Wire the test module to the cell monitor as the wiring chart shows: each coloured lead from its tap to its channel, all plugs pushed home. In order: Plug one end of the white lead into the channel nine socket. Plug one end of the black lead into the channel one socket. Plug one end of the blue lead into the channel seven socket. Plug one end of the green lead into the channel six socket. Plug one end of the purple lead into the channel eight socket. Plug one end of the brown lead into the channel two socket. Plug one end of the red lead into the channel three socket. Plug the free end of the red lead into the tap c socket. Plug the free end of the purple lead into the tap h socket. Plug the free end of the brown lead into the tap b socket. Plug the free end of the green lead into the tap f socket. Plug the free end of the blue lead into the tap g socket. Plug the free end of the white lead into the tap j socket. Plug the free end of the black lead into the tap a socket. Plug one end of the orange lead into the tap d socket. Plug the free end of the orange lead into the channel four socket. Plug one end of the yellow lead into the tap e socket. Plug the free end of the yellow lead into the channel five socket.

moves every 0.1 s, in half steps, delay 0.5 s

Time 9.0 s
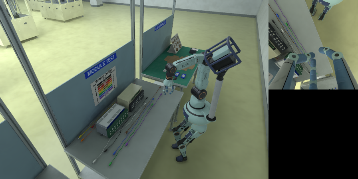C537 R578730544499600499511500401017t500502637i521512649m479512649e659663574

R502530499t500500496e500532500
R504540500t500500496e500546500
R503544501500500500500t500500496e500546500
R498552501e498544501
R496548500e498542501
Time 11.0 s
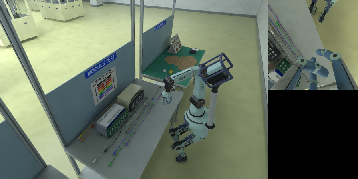C537 R577765544500600500511500401026t500528602i515509647m485509647e658695574

R500502500
hold
B502499496
B506497486
B510495472
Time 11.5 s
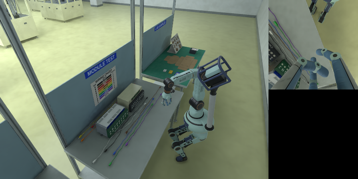C537 R578768544500600499511500401026t500528602i515509647m485509647e658700575

B515492459
B520489448
B523487440
B526485432
B527485427
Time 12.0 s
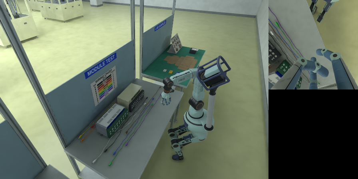C537 R575768546499600500508500400026t500528602i515509647m485509647e657700575

B528484424
B528484425
B528484427
B526485432
B523487438
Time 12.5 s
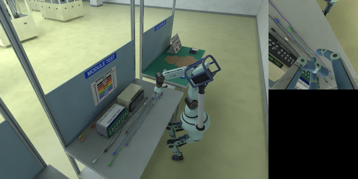C537 R560768571499600499487499401026t500528602i515509647m485509647e647700581

B519489447
R502500499 B515492459
B511494471
B507497483
hold
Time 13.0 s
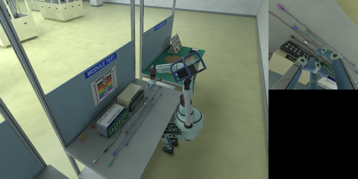C537 R548768606499600499460499408026t500528602i515509647m485509647e634700592

hold
hold
hold
hold
R492522497507500497500
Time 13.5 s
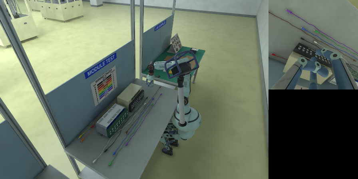C537 R546768622499600500450499414026t500528602i515509647m485509647e629700598

R483548492516500491500
R475572487522500486500
R469586485526502484500
R467594484530502483500
R465598485531500482500
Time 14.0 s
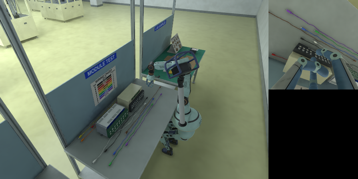C537 R546768621500600500450500413026t500528602i515509647m485509647e629700598

R467600484531500482500
R467600484530502483500
R467598484530502483500
R469596485528500484500
R475586487521500489500
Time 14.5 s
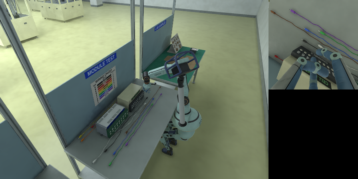C537 R539790619514596523451527417026t500528602i515509647m485509647e615703601

R483572492515500494500
R492556497
R497542499
R500522500
hold
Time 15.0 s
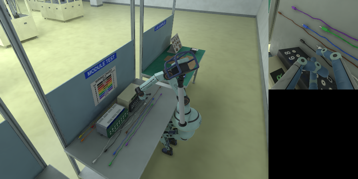C537 R530816615530583548457556429026t500528602i515509647m485509647e585715597

hold
hold
R505512502499504498500
R511524506499506498500
R510524509500506500500
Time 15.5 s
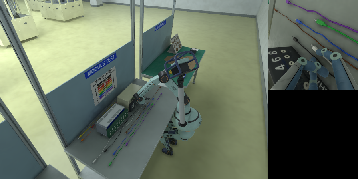C537 R528827614531580551458560432026t500528602i515509647m485509647e574723595

R508518509
R505514507
R502512504
hold
Ri501502501m499502501
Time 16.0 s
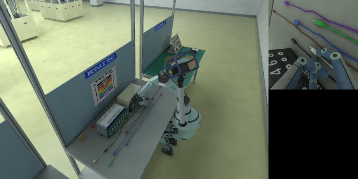C537 R530830615533580550457560433026t500528602i515509647m485509647e573724595

Ri501505501m497505502
Ri502507502m496507502
Ri490499499m509499500
Ri483493490m517492490
Ri485493491
Ri486496491m514496490
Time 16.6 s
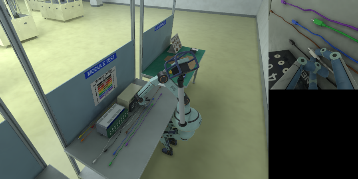C537 R531833616533580550456560433023t500528602i514507646m486507646e572725596

Ri487500493m513501493
Rm513502494
Rt500500498
hold
hold
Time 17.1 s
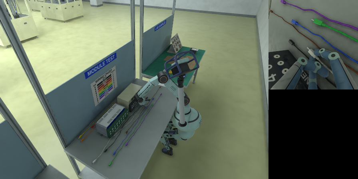C537 R531833616534580550456560433018t500528602i512503644m489502644e572725596

hold
Ri487496496m511496496
Rt500500501i483494490m517494490
Rt500500502i483494489
hold
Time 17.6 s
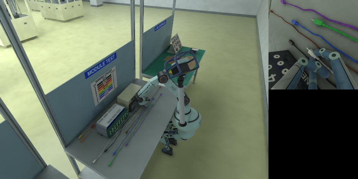C537 R531833616534580550456560433019t500528600i512504644m489504643e572725596

Ri484499491m517498491
hold
Rt500500498
hold
hold
hold
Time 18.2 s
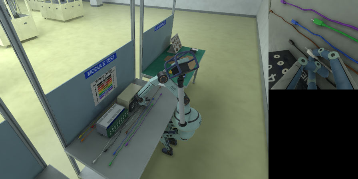C537 R531833616534580550456560433017t500528602i511500643m489500643e572725596

R504476494
R506452489500496500500
R508452488500484500500
R505464487500472500500
R503472488500464500500
R504476489498462501500
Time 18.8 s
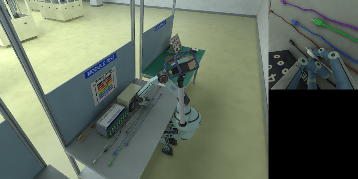C537 R531833616534580550456560433018t500528600i511500643m489500643e572725596

R506478489498462501500
R507478490497462499500
R505478491497462499500
R503478492498462501500
R502480490498462501500
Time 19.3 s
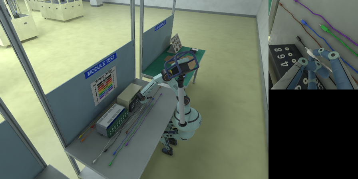C537 R532822613521580556471560425017t500528600i511500643m489500643e582717594

R500482491497462499500
R499484492497462499500
R497486493498462501500
R495490493498462501500
R495494493497462499500
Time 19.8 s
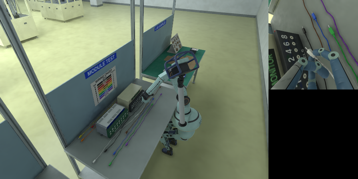C537 R533816611500581558500558419018t500528600i511500643m489500643e594710595

R493498494497464499500
R493500494497462499500
R491500495497462499500
R491502495497462499500
R492504497498462501500
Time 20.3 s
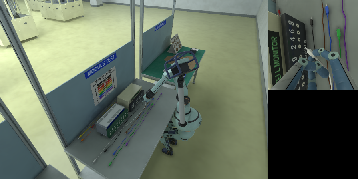C537 R531813608480582553529557423017t500528600i511501643m489500643e605705597

R493506499498462501500
R491508500497462499500
R488512503499464498500
R483522505499470498500
R477530508497478499500
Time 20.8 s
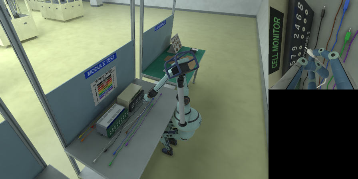C537 R529813607464583542555555437018t500528600i511501643m489500643e612703600

R474534511498488501500
R477532512
R487520506
hold
hold
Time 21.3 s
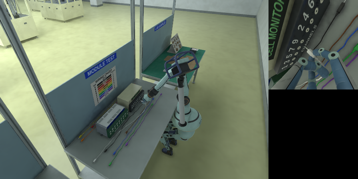C537 R525817607454584528572554457017t500528600i511501643m489500643e614703601

hold
hold
R493500505
R489498509
R488498512
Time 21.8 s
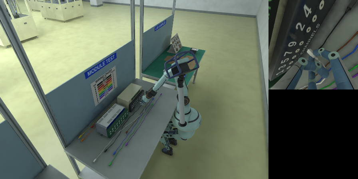C537 R521822609452584526573554459018t500528600i511501643m489500643e607705601

R487498510499498498500
R490498507
R493500505500500500500
R493500505
R491500504
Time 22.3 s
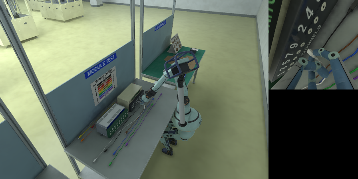C537 R519822610452584526573554459017t500528600i511501643m489500643e606705601

R493500503
hold
hold
hold
R495498504
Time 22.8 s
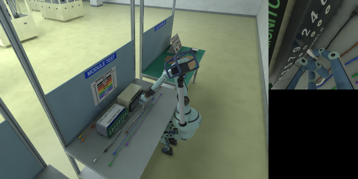C537 R517822612453584525574554459018t500528600i511501643m489500643e605706601

R490498507
R486498508
R486498508
R484498509
R482498510
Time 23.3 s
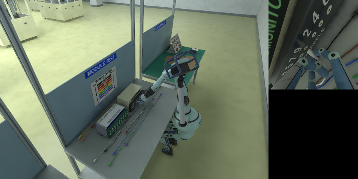C537 R516822612453584525574554459017t500528600i511501643m489501643e604706601

R481500511
R482502510
R486500508
R492500506
R500504500
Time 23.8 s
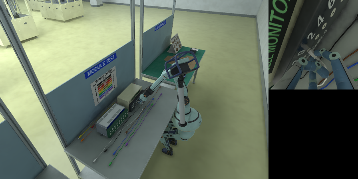C537 R514821613453584525574553459019t500528600i511505644m489504644e603706601

R507506497
R505504498
hold
hold
hold
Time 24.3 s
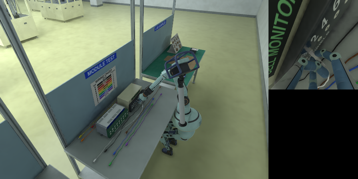C537 R512821614453585525574553459019t500528600i511506644m489505644e602707602

Rt500500501i501502498m499502498
Rt500500502i508505499m492505499
hold
R502500499i508505498m492505498
Ri503503502m497504502
Rt500500498i498501503m502502503
Ri493499503m506500503
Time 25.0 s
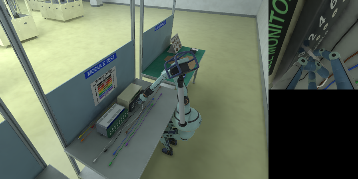C537 R513822614453584525574554459018t500528601i512503643m488501643e602707601

Ri495499502m504500502
Ri498500502m502500502
hold
Rt500500501
Rt500500502
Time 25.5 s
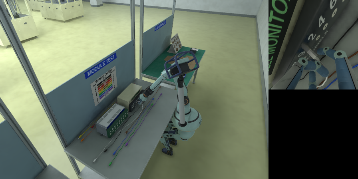C537 R513822614453584525574554459031t500528602i520509643m480508643e603707601

R502496499
R512478497
R524462496500502500500
R537464495500514500500
R543474499502528499500
R544482500503536501500
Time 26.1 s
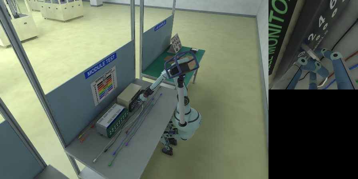C537 R513822614453584525574554459026t500528602i516508646m484508646e603707601

R544488500503538501500
R543490503503538501500
R543492508503538501500
R541492513503538501500
R540492515502538499500
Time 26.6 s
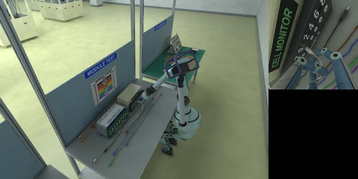C537 R522814613457584532567554450026t500528602i516508646m484508646e612704601

R536496523502538499500
R533498529503538501500
R524504535503538501500
R518508540502538499500
R509512542502538499500
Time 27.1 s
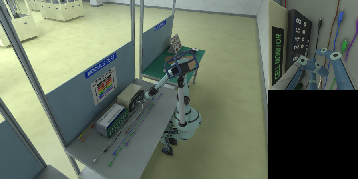C537 R534811616469583547545556431026t500528602i516508646m484508646e616702601

R502518540504540498500
R493522540504538500500
R488524538503538501500
R487524536502538499500
R487526534504536498500
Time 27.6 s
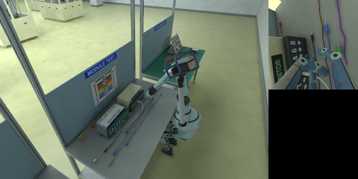C537 R542812625487582556518557420026t500528602i516508646m484508646e614703601

R485534535504530498500
R487540534503524501500
R492540521501514502500
R498538510500504500500
R499522503
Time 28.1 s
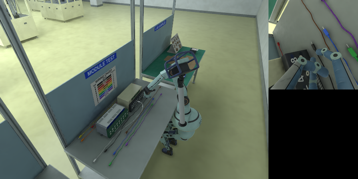C537 R540818635509581558489559420026t500528602i516508646m484508646e599708601

R500508500
hold
hold
R497502503501504502500
R495508509501508502500
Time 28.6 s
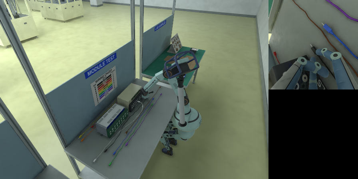C537 R538828641518580557477560423026t500528602i516508646m484508646e586715604

R502512514
R506516515
R507514510
R502510504
R500506500
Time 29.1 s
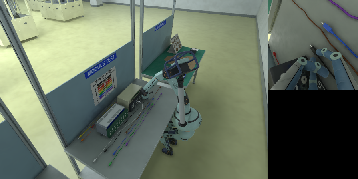C537 R538829642518580557475560424026t500528602i516508646m484508646e586716604

hold
Rm501501500
Ri499500501
hold
R500502500m501502501
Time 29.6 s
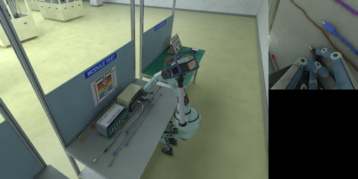C537 R538832644519580557474560424026t500528602i516508646m484508646e583717605

Ri500501500
R500504500i500502500
Ri501503500m500503502
Ri501504500m498504502
Ri502505501m497505502
Ri492497500m508497499
Ri484492492m517491490
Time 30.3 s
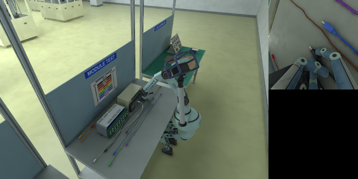C537 R538832644519580557474560424024t500528602i514508646m486508646e583717605

Rm516492490
Ri487496492m515495491
Ri487500493m514500493
Ri487501494m513501494
Ri487500494
Rt500500498
Rm513499494
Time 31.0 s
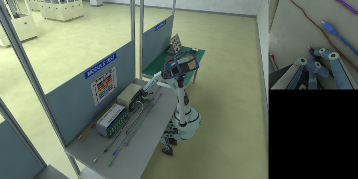C537 R538833644519580557474560424018t500528602i512503645m489502645e583717605

hold
hold
Ri488496496m511497495
Rt500500501i482493489m518494489
Rt500500502
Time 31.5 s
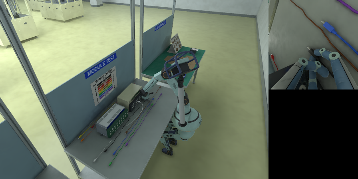C537 R538833644519580557474560424019t500528601i512504645m490503645e583717605

Ri483496489
Ri483498491m517498490
Ri483499491
Rt500500498
hold
hold
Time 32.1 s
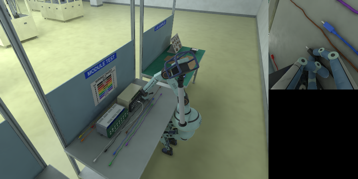C537 R538833644519580557474560424018t500528602i512501644m490500644e583717605

hold
R500476491
R500454480
R496448465500488500500
R487452451500474500500
R482456444498466501500
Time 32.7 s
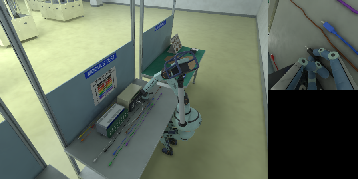C537 R538833644519580557474560424017t500528600i512501644m490500643e583717605

R480462445497464499500
R480468445497462499500
R480474445497462499500
R478476444497462499500
R478482444497462499500
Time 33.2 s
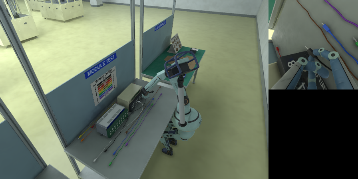C537 R537821636511580559484560421017t500528600i512501644m490500643e591712602

R478486444498462501500
R476490445498462501500
R476496445497462499500
R475500448497462499500
R476500449496464500500
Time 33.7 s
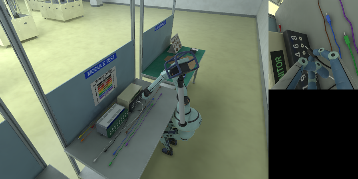C537 R531814621491581558513558420017t500528600i512501644m490500643e600707599

R475500448497462499500
R476502449497462499500
R474504450497462499500
R472504451497462499500
R473504453497462499500
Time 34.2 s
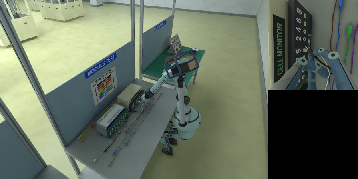C537 R524812605472582550541557429017t500528600i512501644m490500643e604706597

R471508454497462499500
R468512457497464499500
R462520464497472499500
R459530472499482498500
R467536488500492500500
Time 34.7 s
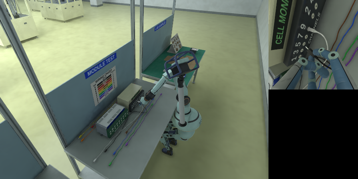C537 R516813591458583536564555447017t500528600i512501644m490500643e604706596

R476534504
R488520507
hold
hold
hold
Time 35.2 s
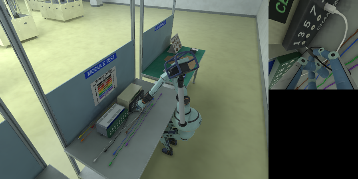C537 R506818581452584524576554464017t500528600i512501644m490500643e597708594

R493498503497498499500
R485496506
R488498507499500498500
R493500505
R493498505
